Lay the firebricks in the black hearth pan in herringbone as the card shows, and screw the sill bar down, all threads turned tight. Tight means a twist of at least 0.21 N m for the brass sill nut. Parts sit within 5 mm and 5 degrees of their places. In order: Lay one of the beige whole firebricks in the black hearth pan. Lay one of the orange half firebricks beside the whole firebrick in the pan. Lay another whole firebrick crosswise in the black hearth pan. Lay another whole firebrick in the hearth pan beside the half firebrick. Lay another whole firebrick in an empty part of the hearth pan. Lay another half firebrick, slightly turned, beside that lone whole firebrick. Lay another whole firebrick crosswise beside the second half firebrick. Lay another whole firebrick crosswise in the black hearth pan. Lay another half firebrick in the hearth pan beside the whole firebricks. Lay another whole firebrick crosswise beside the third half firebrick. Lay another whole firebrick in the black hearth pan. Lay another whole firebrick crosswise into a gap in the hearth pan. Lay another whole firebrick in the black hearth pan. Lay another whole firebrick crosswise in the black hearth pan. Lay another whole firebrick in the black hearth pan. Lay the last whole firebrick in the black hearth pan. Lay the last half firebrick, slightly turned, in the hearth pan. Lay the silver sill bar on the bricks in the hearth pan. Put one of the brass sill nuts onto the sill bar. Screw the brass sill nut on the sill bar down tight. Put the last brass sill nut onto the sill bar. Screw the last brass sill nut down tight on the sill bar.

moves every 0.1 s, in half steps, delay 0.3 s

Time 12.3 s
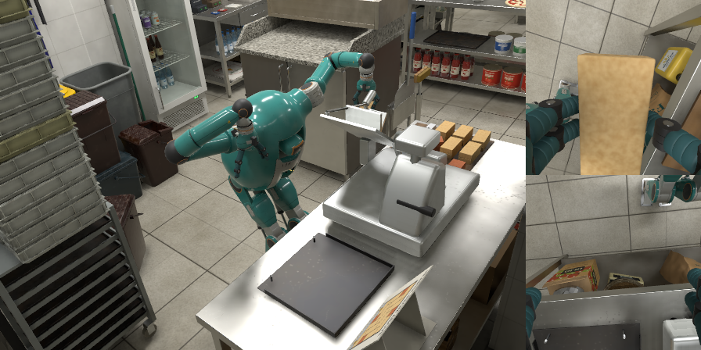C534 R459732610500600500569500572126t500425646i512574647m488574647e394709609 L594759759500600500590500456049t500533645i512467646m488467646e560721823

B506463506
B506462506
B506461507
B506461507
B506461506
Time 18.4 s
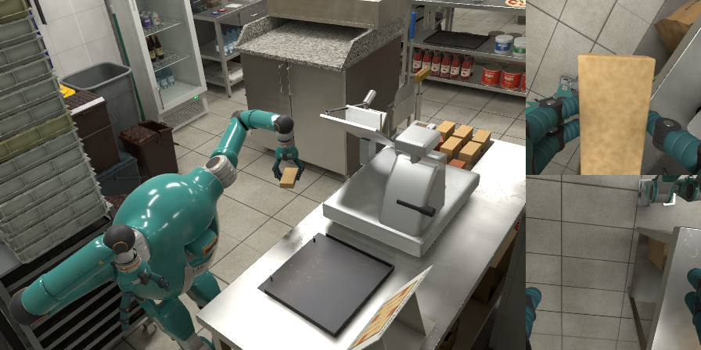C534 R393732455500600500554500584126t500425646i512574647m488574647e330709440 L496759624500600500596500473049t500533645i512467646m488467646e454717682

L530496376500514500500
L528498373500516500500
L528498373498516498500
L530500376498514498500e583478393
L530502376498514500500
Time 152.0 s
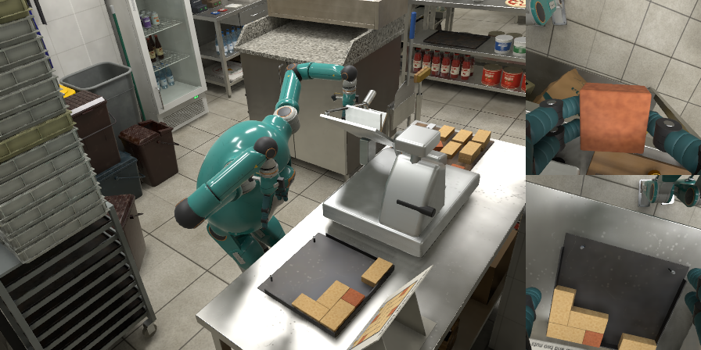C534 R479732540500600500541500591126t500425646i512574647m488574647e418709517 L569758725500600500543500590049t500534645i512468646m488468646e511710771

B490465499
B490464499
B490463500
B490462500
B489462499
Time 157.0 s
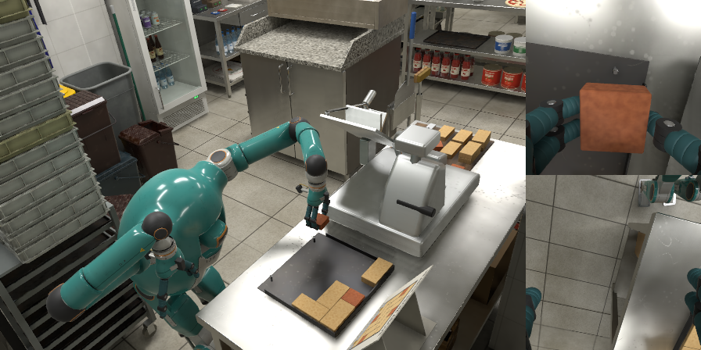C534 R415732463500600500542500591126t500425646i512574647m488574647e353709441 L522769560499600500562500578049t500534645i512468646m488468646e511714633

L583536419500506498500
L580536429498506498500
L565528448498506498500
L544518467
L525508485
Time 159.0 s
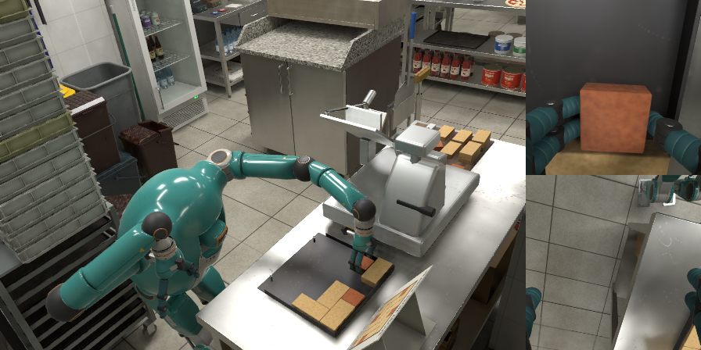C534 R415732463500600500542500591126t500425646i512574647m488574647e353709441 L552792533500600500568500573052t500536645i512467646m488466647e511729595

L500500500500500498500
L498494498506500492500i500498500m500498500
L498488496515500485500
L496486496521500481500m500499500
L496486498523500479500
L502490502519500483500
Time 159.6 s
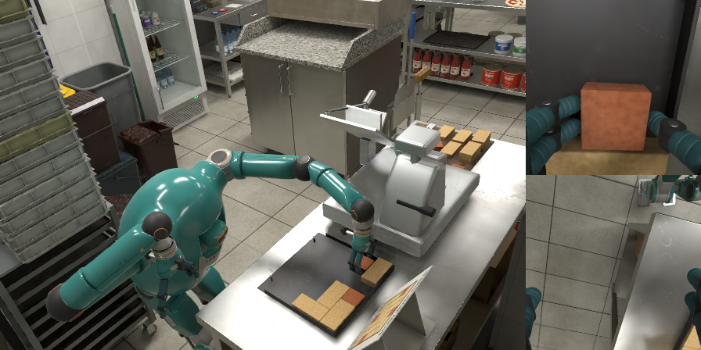C534 R415732464500600500542500591126t500425646i512574647m488574647e353709441 L552791532506600505568492573057t500538645i512464646m488464646e511728593

L510492509513500491500
L515496517
L519498521500500498500
L517500519
L513500513500500500500
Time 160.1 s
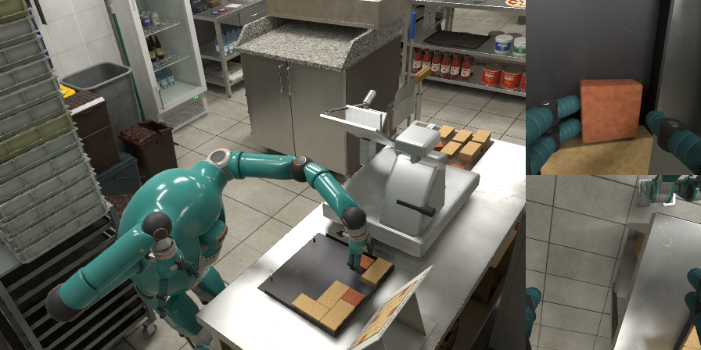C534 R415732463500600500542500591126t500425646i512574647m488574647e353709441 L554788534518596519566474570058t500538645i512463646m488463646e509725589

L508500508
hold
hold
Li500502500m500502500
L502498500t500501500m500501500
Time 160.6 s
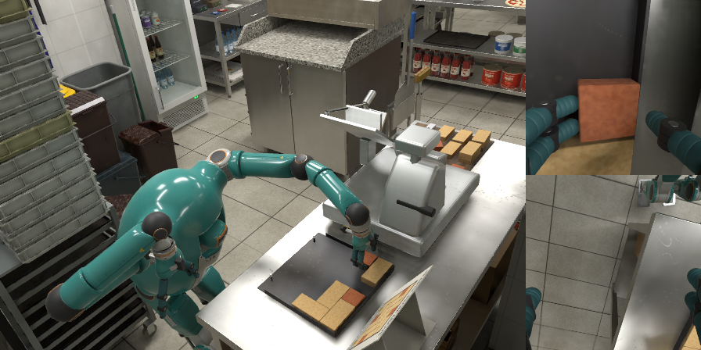C534 R415732463500600500542500591126t500425646i512574647m488574647e353709441 L557788537518596519566474571059t500538645i512462646m488462647e510725591

L496482500m500502500
L488462505500502500500
L468446530498506502500
L450442559496510504500t500502500i500498500m500498500
L443440581496512506500
L438444592496514508500
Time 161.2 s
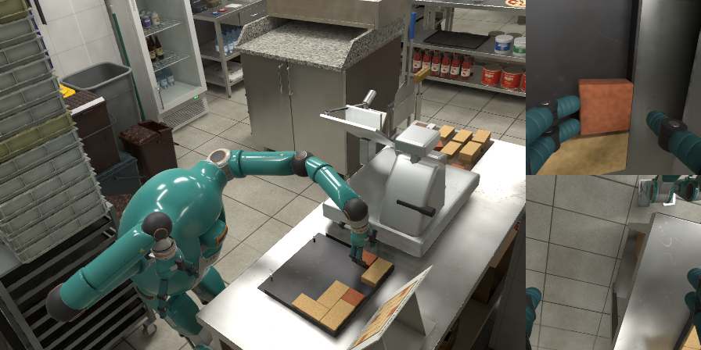C534 R415732463500600501542500591126t500425646i512574647m488574647e353709441 L553781540518597518567474569059t500539645i512463647m488463647e511720597

L438452598496514508500
L440456605496514508500
L445462609495514510500
L449468611495514510500e461482622
L451474615495514510500e449484619
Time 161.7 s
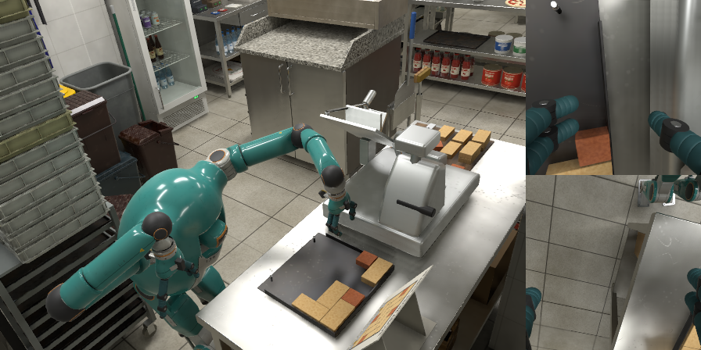C534 R415732463500600501542500591126t500425646i512574647m488574647e353709441 L537766565516598511577481561062t500540645i512461647m488461647e511711631

L455478617496514508500e437490618
L459482620498514508500
L461488622498514508500
L465494622497514510500
L468498624498514508500
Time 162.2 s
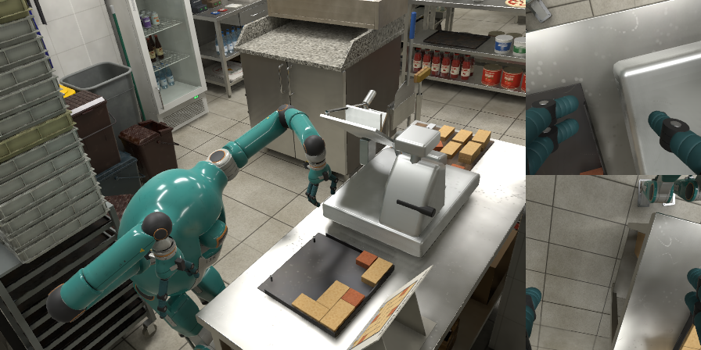C534 R415732463500600501542500591126t500425646i512574647m488574647e353709441 L524759597510599505585489551062t500540645i512461647m488461647e495708665

L470502624498514508500
L473506623498512508500
L479510619500510506500
L481512611500510506500e414510537
L485510585500508506500
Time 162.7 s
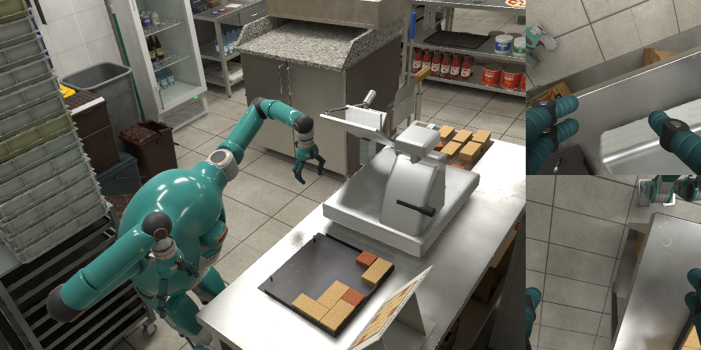C534 R415732463500600501542500591126t500425646i512574647m488574647e353709441 L515759631504600501592496540062t500540645i512461647m488461647e467710688

L491506558500506504500
L496504530
hold
hold
L500500500500500500500
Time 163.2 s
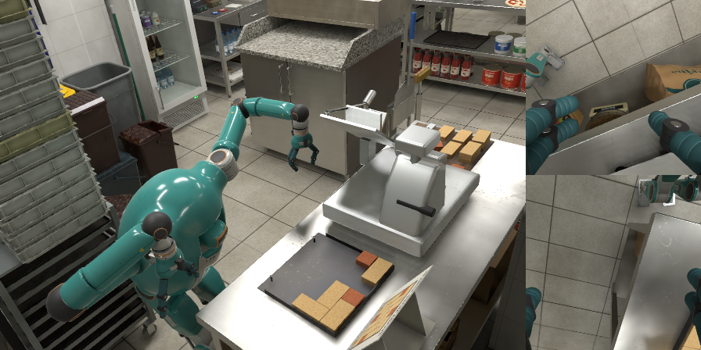C534 R415732463500600500542500591126t500425646i512574647m488574647e353709441 L512761651500600500594500534062t500540645i512461647m488461647e451711694

L500500500
hold
B500501500
B501503500
B502506500
B502508500
B502510500
B503512500
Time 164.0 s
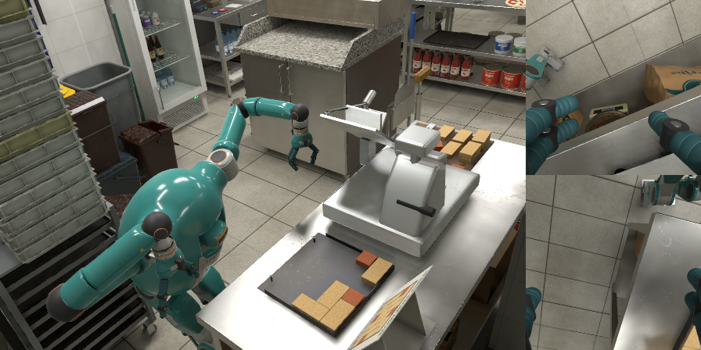C534 R415732464500600501542500591126t500425646i512574647m488574647e354709442 L512761652500600500594500534062t500540645i512461647m488461647e452711695

B504514500
B504516499
B504519499
B505521500
B506522500
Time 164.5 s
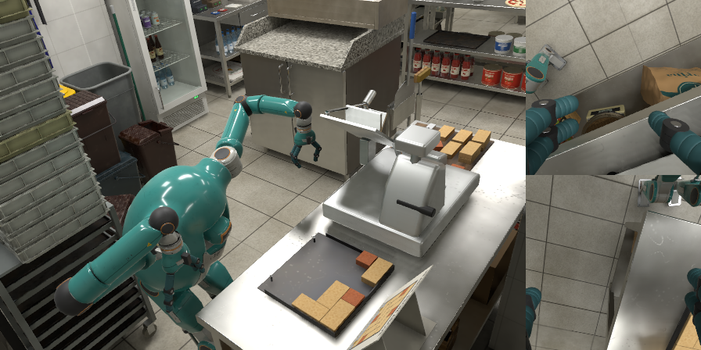C534 R419732469500600501542500591126t500425646i512574647m488574647e359709448 L516761657500600500594500534062t500540645i512461647m488461647e457711701

B506524500
B506526500
B507527499
B507529499
B507531500
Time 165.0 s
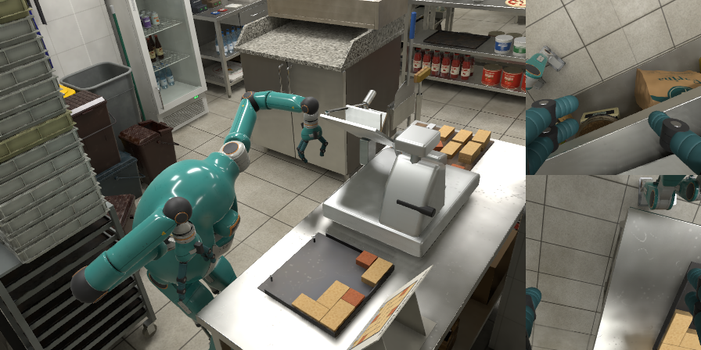C534 R427732479500600501542500591126t500425646i512574647m488574647e367709458 L524761666500600500594500534062t500540645i512461647m488461647e465711711

B508532500
B508533499
B508534499
B509535500
B509536500
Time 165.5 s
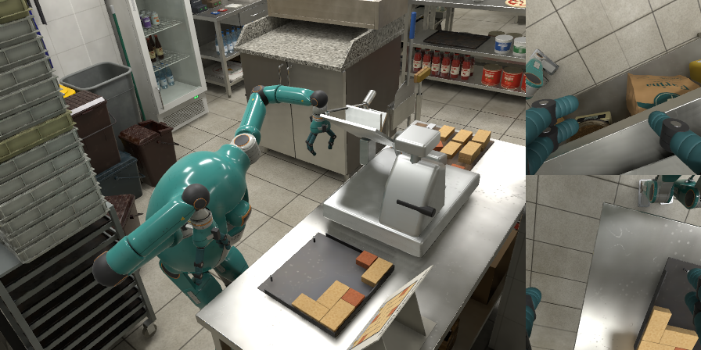C534 R438732493500600500542500591126t500425646i512574647m488574647e377709472 L535761680500600500594500533062t500540645i512461647m488461647e476711725

B509537499
B510538499
B510539499
B509539500
B509539500
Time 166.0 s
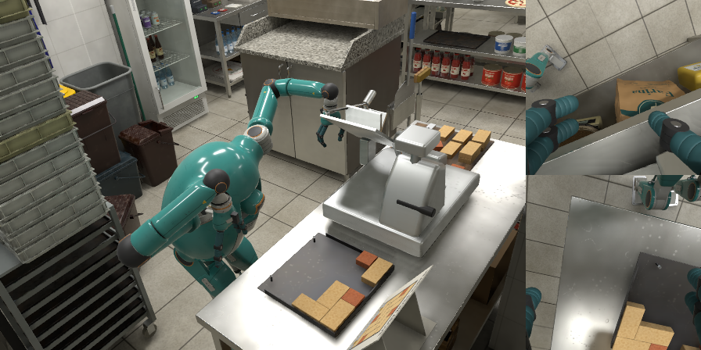C534 R450732509500600500543500590126t500425646i512574647m488574647e390709488 L548761696500600500594500533062t500540645i512461647m488461647e490711741

B510540499
B510540499
B510540499
B510540500
B510539500
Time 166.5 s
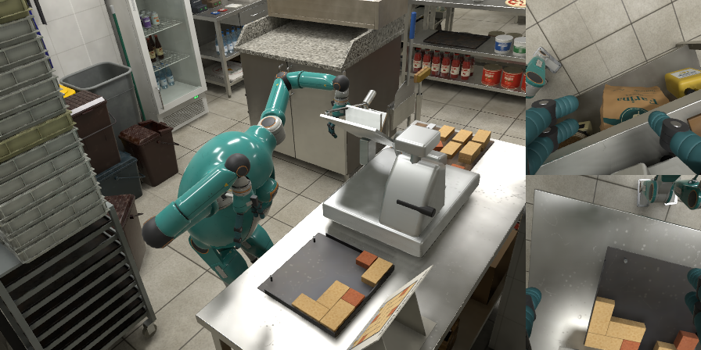C534 R464732526500600500543500590126t500425646i512574647m488574647e404709506 L563761713500600500594500533062t500540645i512461647m488461647e504711758

B509538499
B509538499
B509538499
B509537500
B509536500
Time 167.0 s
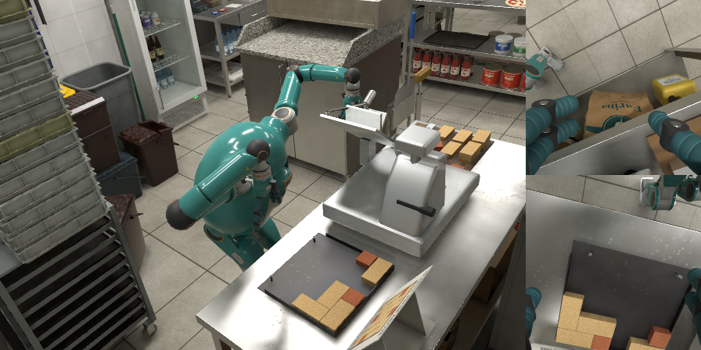C534 R478732543500600500543500590126t500425646i512574647m488574647e418709523 L577761730500600500594500533062t500540645i512461647m488461647e518711776

B509535499
B509534499
B508532500
B508531500
B507530499
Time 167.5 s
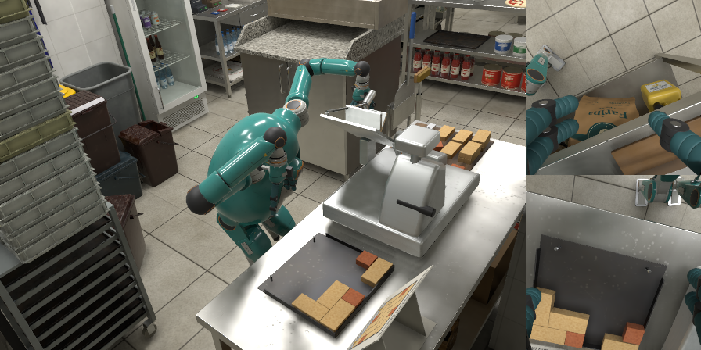C534 R491732559500600500543500590126t500425646i512574647m488574647e430709539 L590761746500600500595500532062t500540645i512461647m488461647e532711791

B507528499
B506526500
B506525500
B506523500
B505521499
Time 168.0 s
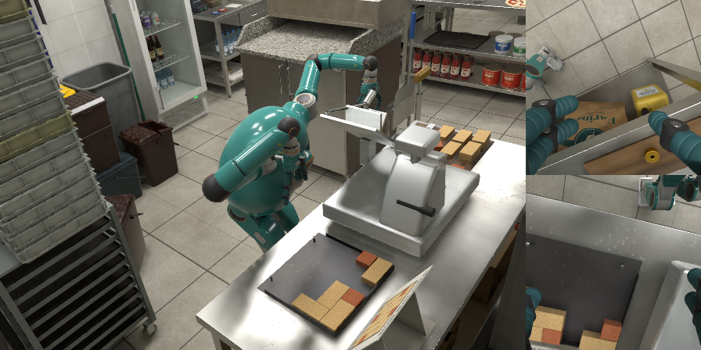C534 R502732573500600500543500590126t500425646i512574647m488574647e441709552 L601761759500600500595500532062t500540645i512461647m488461647e542711804

B505519499
B504518500
B504515500
B503513500
B503511500
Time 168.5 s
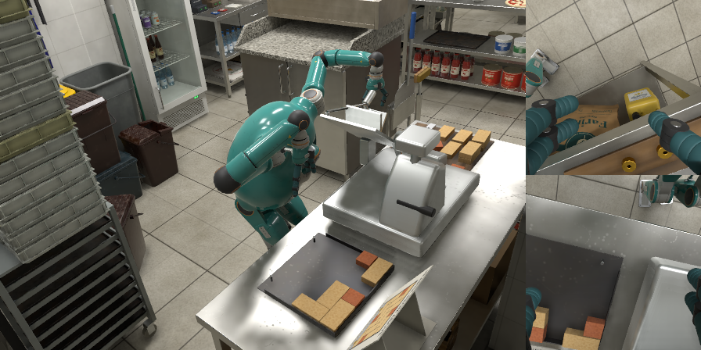C534 R509732582500600500544500590126t500425646i512574647m488574647e448709561 L609761768500600500595500532062t500540645i512461647m488461647e550711813

B502509500
B502506500
B501504500
hold
B500503495
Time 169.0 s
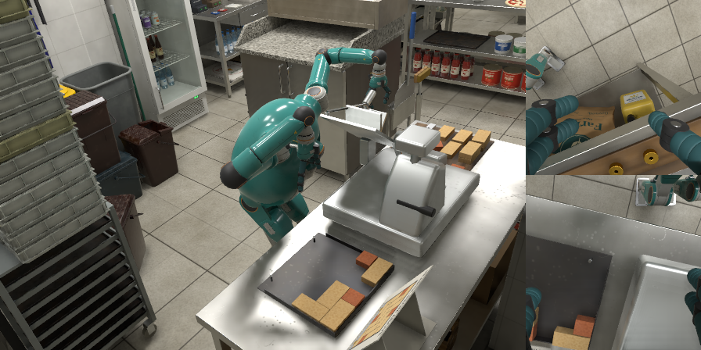C534 R513732587500600500544500590126t500425646i512574647m488574647e452709566 L613761773500600500595500532062t500540645i512461647m488461647e554711817

B500507485
B501513473
B502519460
B502524449
B502528440
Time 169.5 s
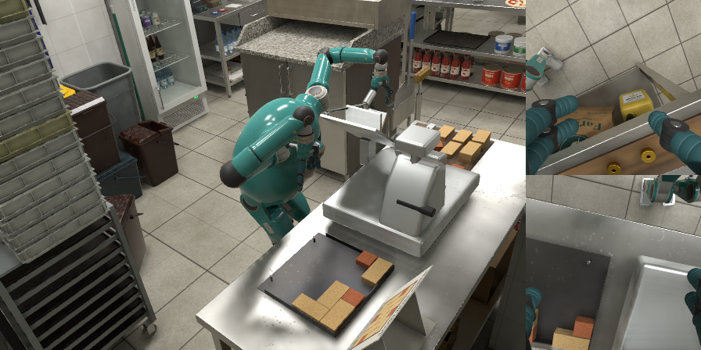C534 R511732588500600501546500589126t500425646i512574647m488574647e448709571 L617761771500600500596500529062t500540645i512461647m488461647e561711818

B503531434
B503534429
B503535427
B504534427
B504532429
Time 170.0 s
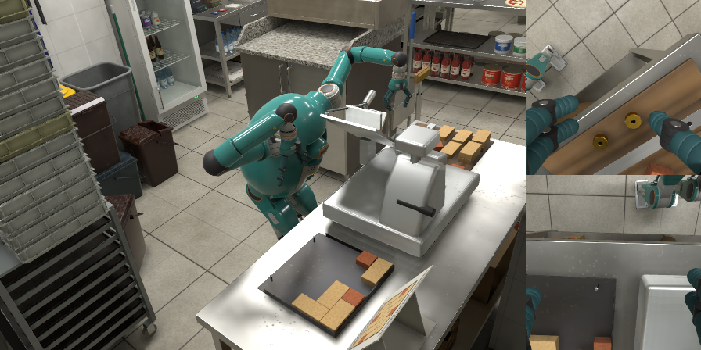C534 R495732599500600501564500576126t500425646i512574647m488574647e428709598 L638761755500600500600500508062t500540645i512461647m488461647e595711811

B503530435
B502527443
B502523452
B501517463
B501511475
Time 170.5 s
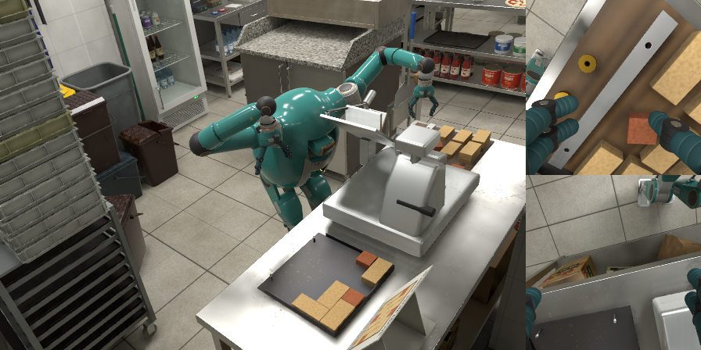C534 R480732617500600501582500557126t500425646i512574647m488574647e415709632 L659761729500600500598500481062t500540645i512461647m488461647e631711795

B500505488
hold
hold
hold
hold
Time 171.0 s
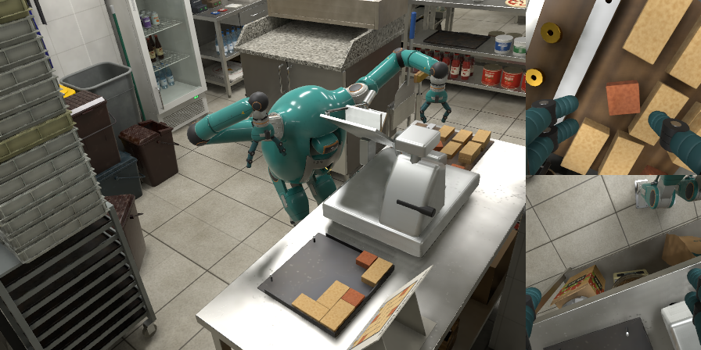C534 R475732624500600500588500548126t500425646i512574647m488574647e412709643 L665761717500600500596500471062t500540645i512461647m488461647e642711788

L518502499500504500500
L538504496500508500500
L565510492500514500500
L589514489500518500500
L601514486500520498500
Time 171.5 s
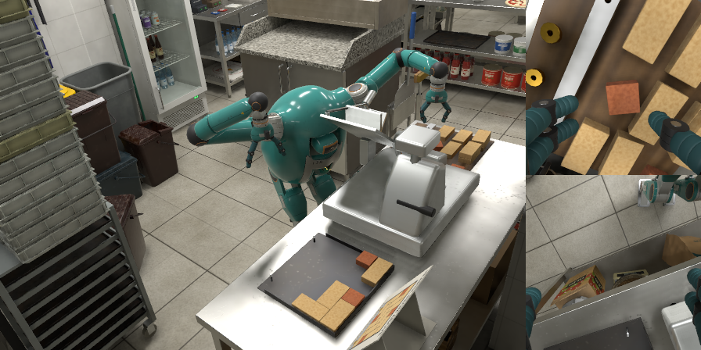C534 R475732624500600501588500548126t500425646i512574647m488574647e412709643 L667761718500600500595500469062t500540645i512461647m488461647e642711787

L607516484500522498500
L609516483500522498500
L609516483500522498500
L605516482498522498500
L595514484498518498500
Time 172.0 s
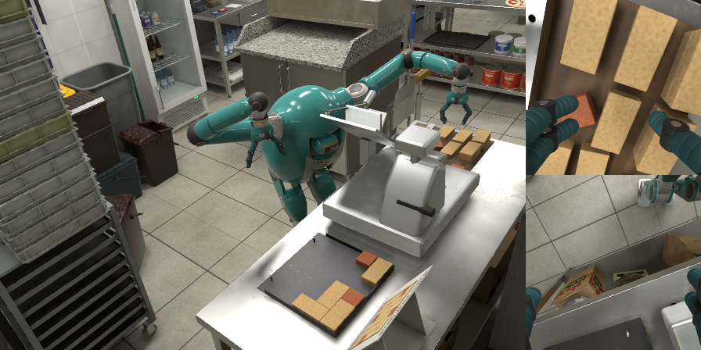C534 R475732624500600501588500548126t500425646i512574647m488574647e412709643 L693765714499600500588501453062t500540645i512461647m488461647e651710773

L573510486500514498500
L549508491500510498500
L522504495
L506500498
hold
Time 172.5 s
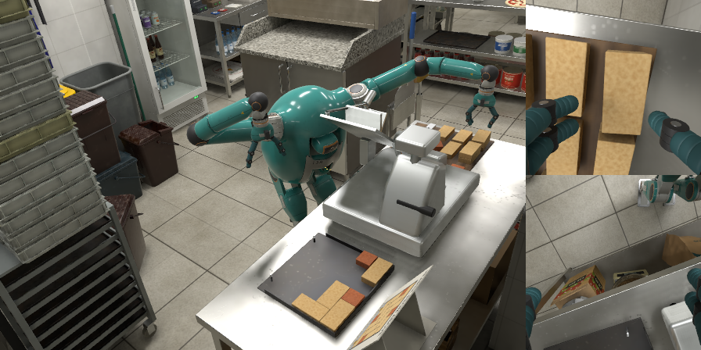C534 R475732624500600501588500548126t500425646i512574647m488574647e412709643 L717769710499600500579501439062t500540645i512461647m488461647e659713755

hold
L498516496
L494534494
L492550494500498500500
L492556494500496500500
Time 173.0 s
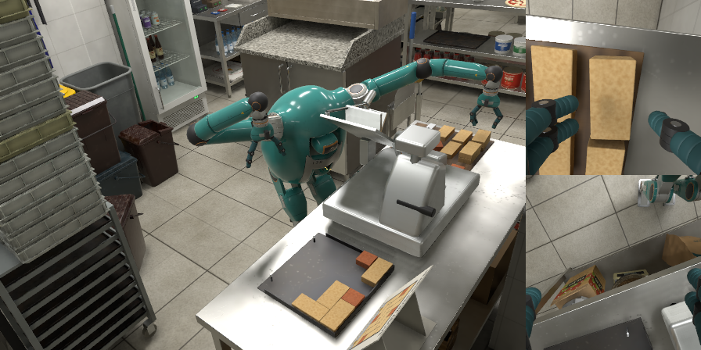C534 R475732624500600501588500548126t500425646i512574647m488574647e412709643 L719769710500600500578500438062t500540645i512461647m488461647e659714754

L496550496
L498538498
L500522500
L500510500t500496500i500504500m500504500
L500504500i500503500m500503500
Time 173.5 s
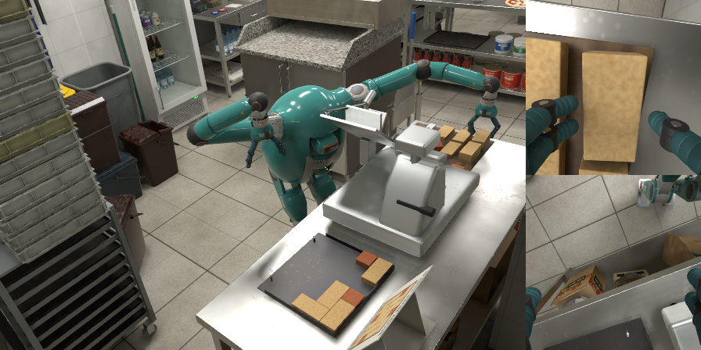C534 R475732624500600501588500548126t500425646i512574647m488574647e412709643 L717783708500600500579500439062t500540645i512461647m488461647e660716755

Lt500489499i500509499m500509499
L500502500t500495500i500505500m500505500
Lt500496500i500500501m500500501
Lt500493499i500505499m500505499
Lt500483496i500514497m500513497
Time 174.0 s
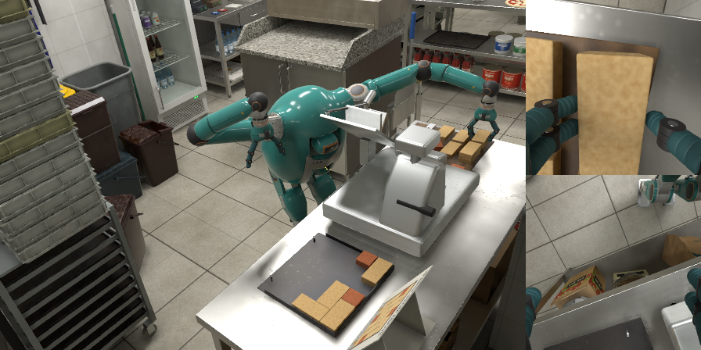C534 R475732624500600501588500548126t500425646i512574647m488574647e412709643 L717785708500600500579500439053t500535645i512465646m488465646e660716754

Lt500474492i500522495m500522495
L500496500t500474492m500521495
L500478500t500473491i500522495m500522495
L496458500
L480446499500496498500
L458442495500492500500
L424450491500486500500
L395462488500480500500
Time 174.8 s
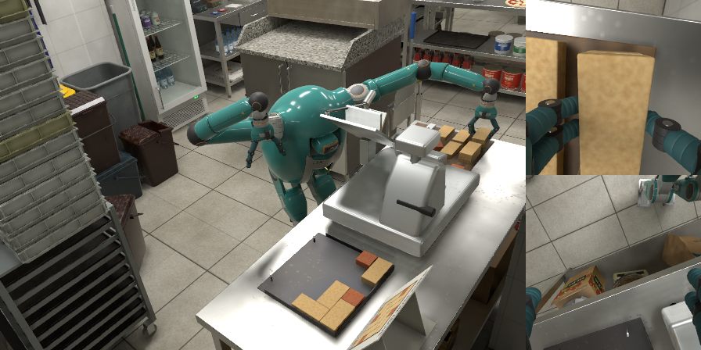C534 R475732624500600501588500548126t500425646i512574647m488574647e412709643 L717779708500600500580500439049t500533645i512467646m488467646e659714757

L383468487500476500500
L381468487500476502500e479496547
L382468489500476502500
L383468487500476502500
L384470489502478504500
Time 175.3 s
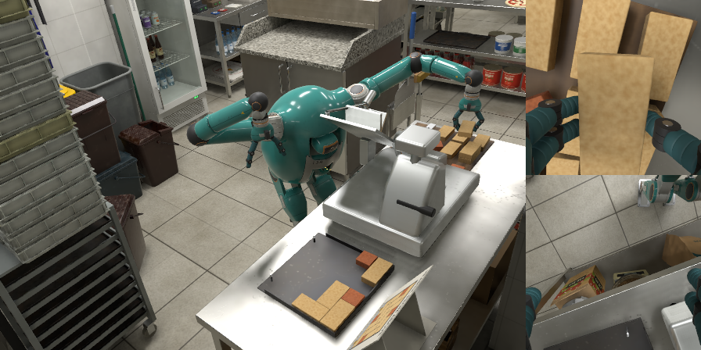C534 R475732624500600501588500548126t500425646i512574647m488574647e412709643 L692768705501600500589499454049t500533645i512467646m488467646e652710771

L392470490500480504500
L416476491500484502500
L444484495500488502500
L472492496
hold
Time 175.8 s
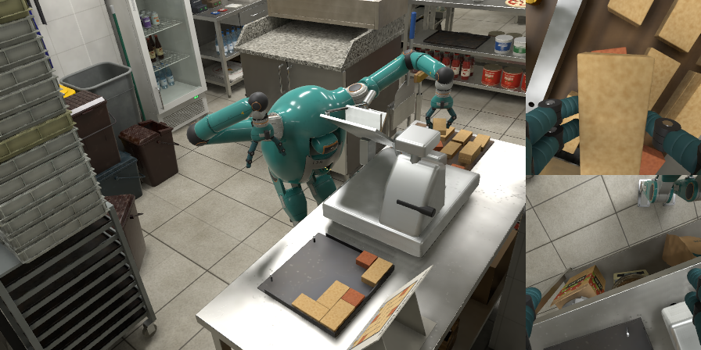C534 R475732624500600501588500548126t500425646i512574647m488574647e412709643 L661760702501600500596499473049t500533645i512467646m488467646e650710776

hold
L500498500
B500499501
B500497506
B499492517
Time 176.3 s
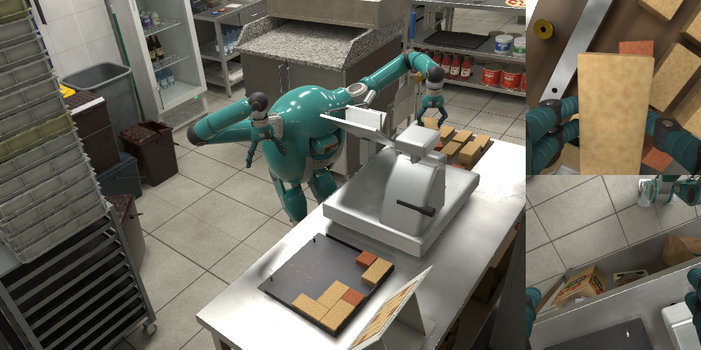C534 R475732624500600501588500548126t500425646i512574647m488574647e412709643 L656759702500600500597500477049t500533645i512467646m488467646e650710776

B499487529
B499481540
B499477550
B499473559
B499470566
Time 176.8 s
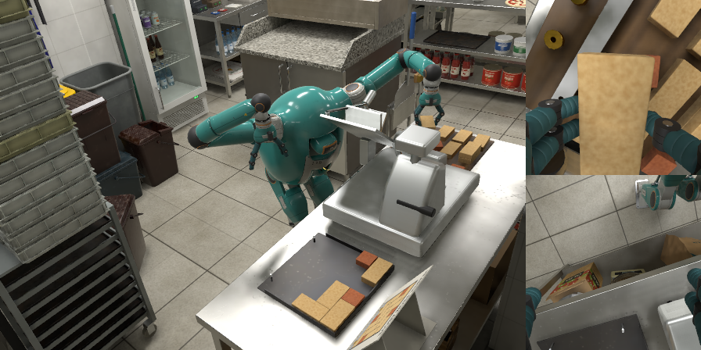C534 R479732619500600500583500555126t500425646i512574647m488574647e414709632 L653759711500600500599500485049t500533645i512467646m488467646e640710784

B499467571
B499466575
B499465576
L500498498502500500500 B499465575
B499467573
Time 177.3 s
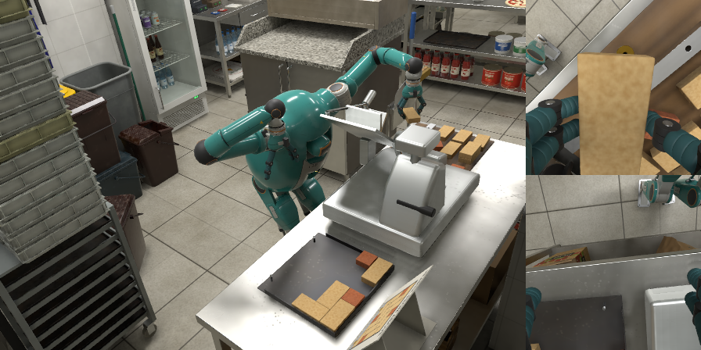C534 R493732603500600501567500575126t500425646i512574647m488574647e428709599 L638759736500600500599500510049t500533645i512467646m488467646e607710804

B499469568
B499472562
B499475554
B499479545
B499484534
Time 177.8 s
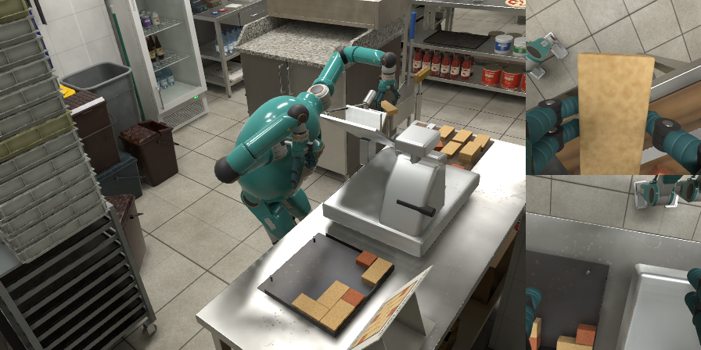C534 R512732590500600501544500590126t500425646i512574647m488574647e450709569 L616758758500600500593500537049t500533645i512467646m488467646e568710815

B499490522
B500496511
B500498503
B499497499
B497494499
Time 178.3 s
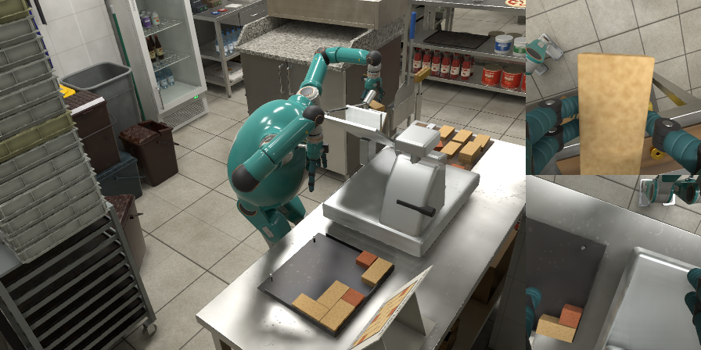C534 R521732587500600501534500594126t500425646i512574647m488574647e462709559 L605758765500600500588500547049t500533645i512467646m488467646e551710816

B495491500
B494488500
B493485500
B492483500
B491481500
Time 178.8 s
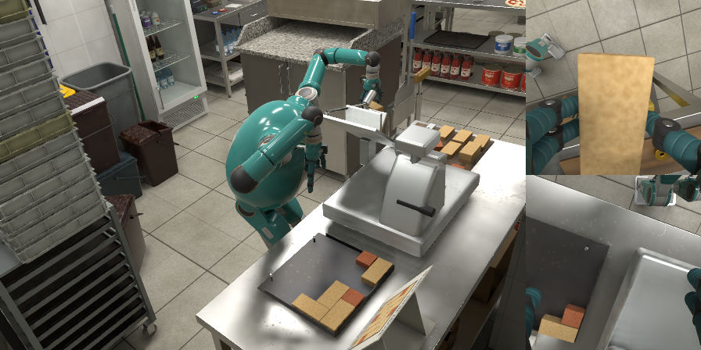C534 R518732584500600500534500594126t500425646i512574647m488574647e459709556 L602759762500600500588500547049t500533645i512467646m488467646e548710813

B490478500
B489476500
B488474500
B486471500
B485469500
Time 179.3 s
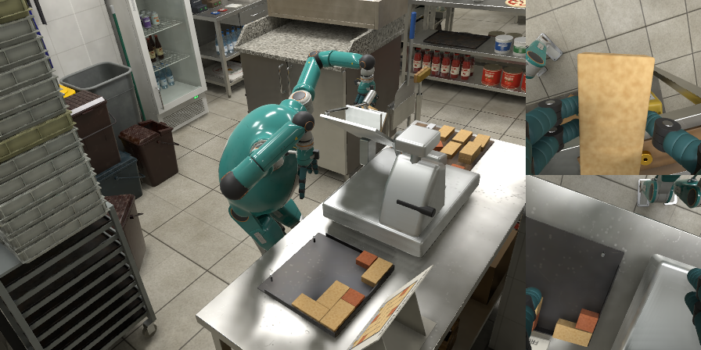C534 R509732575500600500534500594126t500425646i512574647m488574647e450709547 L593759753500600500588500547049t500533645i512467646m488467646e540710804

B485468500
B485467500
B484465499
B483464499
B482463500
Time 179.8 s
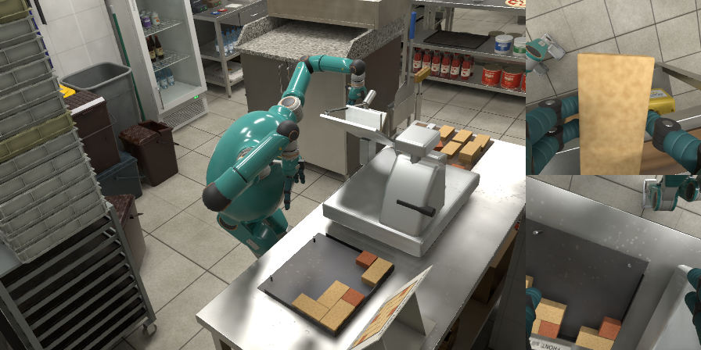C534 R496732562500600500534500594126t500425646i512574647m488574647e437709534 L580759740500600500588500547049t500533645i512467646m488467646e526710791

B482462500
B482461500
L500498500 B482461500
B482461499
B482461499
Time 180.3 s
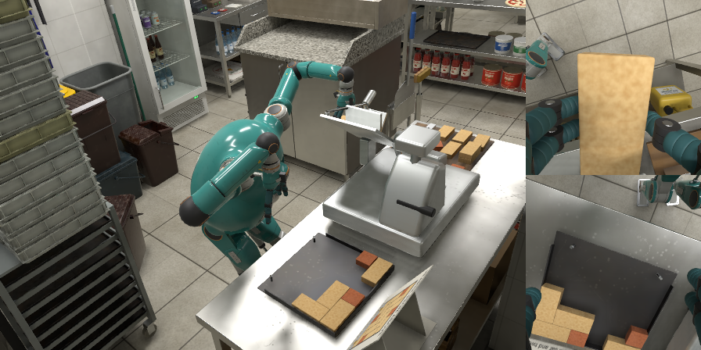C534 R479732545500600500534500594126t500425646i512574647m488574647e420709517 L564759723500600500588500547049t500533645i512467646m488467646e510710774

B482462500
B482462500
B482462500
B482463500
B483464500
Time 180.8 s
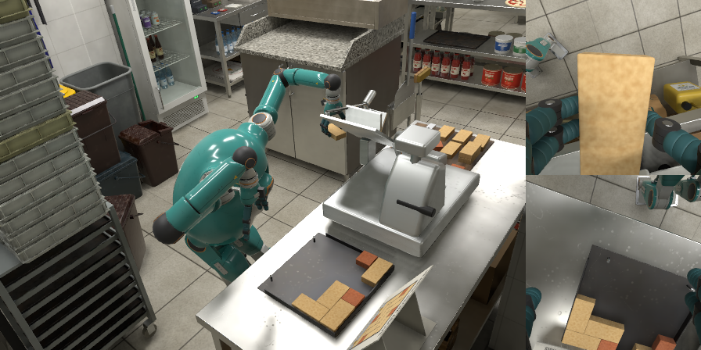C534 R463732528500600500534500594126t500425646i512574647m488574647e404709501 L547759706500600500588500547049t500533645i512467646m488467646e494710757

B484466499
B485467499
B485468500
B486470500
B487472500
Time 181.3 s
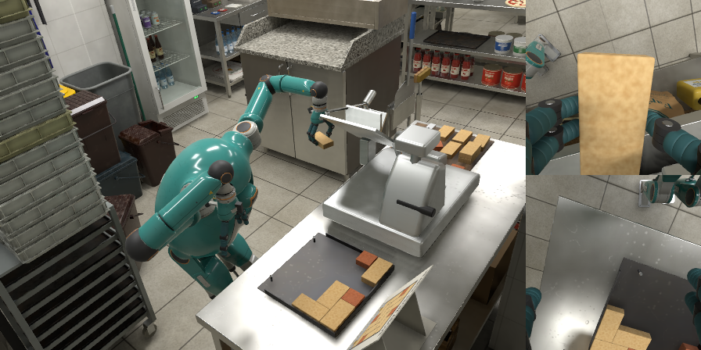C534 R447732513500600500534500594126t500425646i512574647m488574647e388709485 L532759691500600500588500547049t500533645i512467646m488467646e479710742

B488474500
B489477500
B490479499
B491481499
B492484500
